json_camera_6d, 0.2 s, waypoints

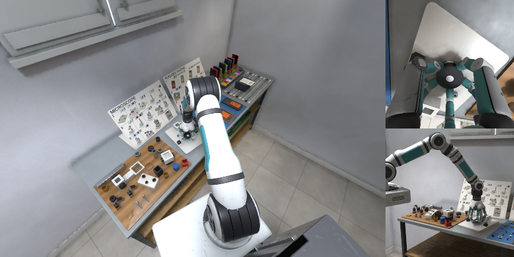R -34 46 1105, -1 66 76, -96 21 -19, 52, tips 0 -34 146, 33 -10 146, 20 27 146, -19 27 146, -32 -10 146. Base. Camera 904, 0 -66 -75
{"arm": {"position": [-0.034, 0.046, 1.105], "rotation": [0.284, 0.725, -0.627, -0.959, 0.210, -0.190], "gripper": 0.052, "thumb": [0.000, -0.034, 0.146], "index": [0.033, -0.010, 0.146], "middle": [0.020, 0.027, 0.146], "ring": [-0.019, 0.027, 0.146], "little": [-0.032, -0.010, 0.146]}, "base": [0.000, 0.000, 0.000]}

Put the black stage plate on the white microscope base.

{"arm": {"position": [-0.034, 0.048, 1.108], "rotation": [0.284, 0.725, -0.627, -0.959, 0.210, -0.190], "gripper": 0.037, "thumb": [0.000, -0.021, 0.141], "index": [0.015, -0.006, 0.139], "middle": [0.009, 0.012, 0.139], "ring": [-0.008, 0.013, 0.139], "little": [-0.017, -0.005, 0.140]}, "base": [-0.001, 0.000, 0.000]}
